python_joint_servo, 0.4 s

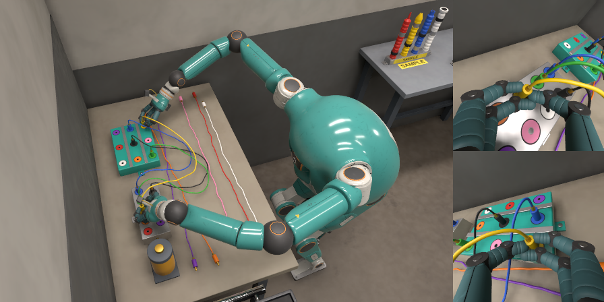R joints 124 102 -104 97 114 -19 99, 667 -393 56, 75 32 -58, 15 -94 -32, 0, tips 0 -8 129, 12 14 133, -12 -5 126. L joints 121 49 -82 64 -63 40 -95, 746 -2 58, 40 -66 -64, -67 -69 28, 0, tips 0 8 129, 12 -15 132, -12 4 125. Torso joints 294. Base. Camera 708 742 1162, -22 -61 -76, -94 33 0
right.servo_j([2.163, 1.787, -1.807, 1.701, 1.996, -0.337, 1.733])
right.gripper.move(0.000)
right.move_thumb(0.000, -0.008, 0.129)
right.move_index(0.012, 0.014, 0.133)
right.move_middle(-0.012, -0.005, 0.126)
left.servo_j([2.111, 0.856, -1.427, 1.123, -1.100, 0.693, -1.657])
left.gripper.move(0.000)
left.move_thumb(0.000, 0.008, 0.129)
left.move_index(0.012, -0.015, 0.132)
left.move_middle(-0.012, 0.004, 0.125)
torso.move(0.294)
base.move(0.000, 0.000, 0.000)

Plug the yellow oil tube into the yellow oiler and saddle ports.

right.servo_j([2.245, 1.715, -1.819, 1.649, 1.801, -0.609, 1.978])
right.move_thumb(0.000, 0.014, 0.110)
right.move_index(0.012, -0.014, 0.115)
right.move_middle(-0.012, -0.014, 0.118)
left.servo_j([2.192, 0.782, -1.525, 1.034, -1.156, 0.829, -1.540])
left.move_thumb(0.000, -0.014, 0.110)
left.move_index(0.012, 0.012, 0.116)
left.move_middle(-0.012, 0.012, 0.119)
